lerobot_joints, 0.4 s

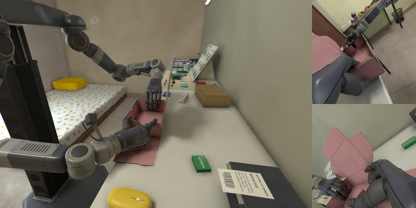R joints 76 32 -89 82 128 -46 -15, 502 -101 863, -2 100 -7, 100 3 9, 55, tips 27 0 124, 16 96 125, 6 44 73, -10 40 65, -21 39 59. L joints 44 51 -64 78 91 -82 -66, 489 108 825, 0 -22 -98, -3 97 -22, 4, tips 16 -45 121, 21 -64 125, 4 -65 124, -12 -65 121, -27 -68 109. Torso joints 504. Base. Camera 636 -590 1149, -15 91 -39, 99 17 1
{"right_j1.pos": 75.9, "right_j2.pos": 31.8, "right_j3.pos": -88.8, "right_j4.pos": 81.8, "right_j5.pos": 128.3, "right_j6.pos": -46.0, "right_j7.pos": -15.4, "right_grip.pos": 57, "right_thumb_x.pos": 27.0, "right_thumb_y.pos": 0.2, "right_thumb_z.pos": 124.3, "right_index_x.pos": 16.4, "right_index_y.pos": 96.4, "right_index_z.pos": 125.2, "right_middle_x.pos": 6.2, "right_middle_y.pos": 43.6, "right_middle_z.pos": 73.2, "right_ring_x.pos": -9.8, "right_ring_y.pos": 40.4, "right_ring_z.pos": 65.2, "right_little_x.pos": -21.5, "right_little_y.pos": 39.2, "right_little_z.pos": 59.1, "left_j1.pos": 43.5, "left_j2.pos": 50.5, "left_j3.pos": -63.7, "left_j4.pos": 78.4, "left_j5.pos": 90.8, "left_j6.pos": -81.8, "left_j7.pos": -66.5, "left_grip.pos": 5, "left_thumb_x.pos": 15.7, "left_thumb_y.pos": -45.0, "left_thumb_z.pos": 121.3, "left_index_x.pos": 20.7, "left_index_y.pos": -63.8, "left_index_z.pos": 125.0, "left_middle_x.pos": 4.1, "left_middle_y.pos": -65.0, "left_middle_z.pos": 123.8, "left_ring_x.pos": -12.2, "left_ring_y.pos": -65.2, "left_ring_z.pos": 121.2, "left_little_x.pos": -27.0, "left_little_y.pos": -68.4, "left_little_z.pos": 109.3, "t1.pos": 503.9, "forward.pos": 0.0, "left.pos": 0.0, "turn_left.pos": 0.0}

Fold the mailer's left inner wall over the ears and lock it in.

{"right_j1.pos": 75.7, "right_j2.pos": 31.3, "right_j3.pos": -88.6, "right_j4.pos": 81.1, "right_j5.pos": 128.2, "right_j6.pos": -46.5, "right_j7.pos": -16.6, "right_grip.pos": 56, "right_thumb_x.pos": 15.0, "right_thumb_y.pos": -0.3, "right_thumb_z.pos": 124.2, "right_index_x.pos": 14.8, "right_index_y.pos": 94.0, "right_index_z.pos": 125.5, "right_middle_x.pos": 6.2, "right_middle_y.pos": 43.6, "right_middle_z.pos": 72.6, "right_ring_x.pos": -9.8, "right_ring_y.pos": 40.4, "right_ring_z.pos": 65.2, "right_little_x.pos": -21.3, "right_little_y.pos": 39.2, "right_little_z.pos": 59.2, "left_j1.pos": 38.9, "left_j2.pos": 56.6, "left_j3.pos": -67.4, "left_j4.pos": 81.1, "left_j5.pos": 82.1, "left_j6.pos": -82.9, "left_j7.pos": -55.0, "left_grip.pos": 0, "left_thumb_x.pos": 15.6, "left_thumb_y.pos": -44.6, "left_thumb_z.pos": 122.4, "left_index_x.pos": 21.1, "left_index_y.pos": -58.0, "left_index_z.pos": 122.8, "left_middle_x.pos": 4.1, "left_middle_y.pos": -64.3, "left_middle_z.pos": 123.6, "left_ring_x.pos": -12.2, "left_ring_y.pos": -64.2, "left_ring_z.pos": 121.1, "left_little_x.pos": -27.2, "left_little_y.pos": -66.6, "left_little_z.pos": 109.2, "t1.pos": 503.5, "forward.pos": 0.1, "left.pos": 0.1, "turn_left.pos": 0.0}
